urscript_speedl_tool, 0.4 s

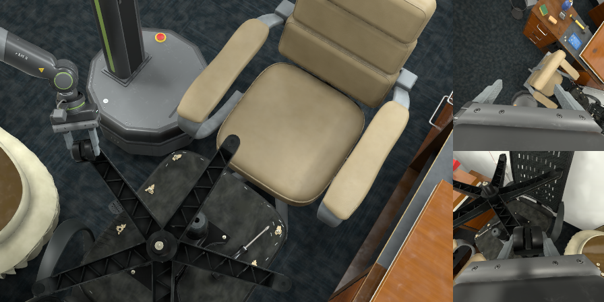R -286 1443 581, 18 76 -63, -98 14 -10, 48. L 514 1047 1523, 24 94 -23, -2 -23 -97, 110. Camera 2478, 5 92 38, 100 -5 0

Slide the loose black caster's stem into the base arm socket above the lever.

speedl(in_tool([0.007, -0.002, -0.007, 0.00, 0.00, 0.00]), a=5) # right
rq_move(165) # right
speedl(in_tool([0.000, -0.001, 0.001, 0.00, 0.00, 0.00]), a=5) # left
rq_move(0) # left
